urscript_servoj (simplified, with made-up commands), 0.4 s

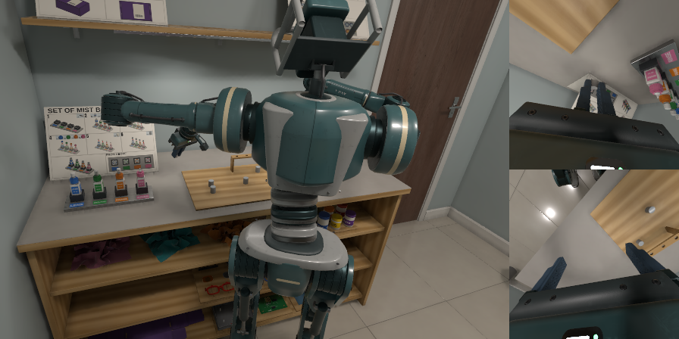R joints 91 14 -79 96 -88 101 -98, 416 3 256, 0 0 -100, 0 100 0, 110. L joints 84 100 -103 130 45 -79 101, 324 500 138, 25 47 -84, -88 47 0, 12. Torso joints 442. Base. Camera -767 36 663, 89 11 -44, 17 -98 8
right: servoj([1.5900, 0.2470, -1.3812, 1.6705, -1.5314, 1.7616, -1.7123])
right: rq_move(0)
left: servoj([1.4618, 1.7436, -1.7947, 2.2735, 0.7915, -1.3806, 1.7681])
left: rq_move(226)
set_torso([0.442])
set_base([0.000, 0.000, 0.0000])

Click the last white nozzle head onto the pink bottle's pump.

right: servoj([1.5958, 0.2457, -1.3775, 1.6678, -1.5264, 1.7667, -1.7126])
left: servoj([1.4253, 2.0721, -1.7689, 2.3067, 0.7799, -1.3029, 1.6889])
left: rq_move(255)
set_torso([0.438])
